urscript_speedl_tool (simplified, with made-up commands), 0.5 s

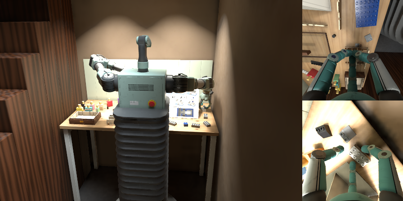R 463 776 1955, -4 96 27, 14 28 -95, 51, tips 0 -33 146, 29 17 147, -29 17 147. L -149 641 1736, 0 100 0, 43 0 -90, 0, tips 0 6 146, 7 -5 147, -7 -5 146. Base. Camera 810, 0 34 94, 100 1 0

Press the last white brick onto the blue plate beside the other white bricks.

right: speedl(in_tool([0.000, 0.003, 0.011, 0.00, 0.00, 0.00]), a=5)
right: rq_move(164)
right: set_thumb([0.000, 0.000, 0.000])
right: set_index([0.000, 0.000, 0.000])
right: set_middle([0.000, 0.000, 0.000])
left: speedl(in_tool([0.000, 0.000, 0.000, 0.00, 0.00, 0.00]), a=5)
left: rq_move(255)
left: set_thumb([0.000, 0.000, 0.000])
left: set_index([0.000, 0.000, 0.000])
left: set_middle([0.000, 0.000, 0.000])
set_base([0.000, 0.000, 0.000])
